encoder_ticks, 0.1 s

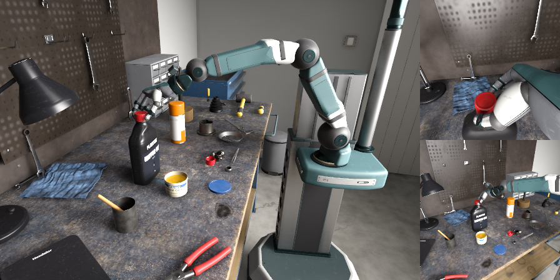R joints 77 22 81 21 59, 252 -682 1098, 61 -36 -70, -51 -86 0, 30, tips 15 16 124, 15 78 126, 6 44 74. Torso joints 497. Camera 1080 -352 1400, -90 -11 -42, -12 99 0
2927,2302,2971,2283,2720,30,15,16,124,15,78,126,6,44,74,497

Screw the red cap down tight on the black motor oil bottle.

2925,2349,2852,2433,2588,31,15,15,124,15,78,126,6,44,74,497
